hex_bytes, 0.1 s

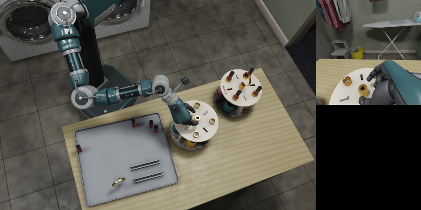R 239 1157 476, 66 74 11, 19 -2 -98, 24, tips 15 19 124, 15 74 125, 6 43 74, -10 40 65, -21 39 59. Base. Camera 2175, 6 91 42, 100 -7 0

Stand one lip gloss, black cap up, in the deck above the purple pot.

7617CD7717C380B834C4D80082E7F98007DA7F8800800800800800800800800800800800800
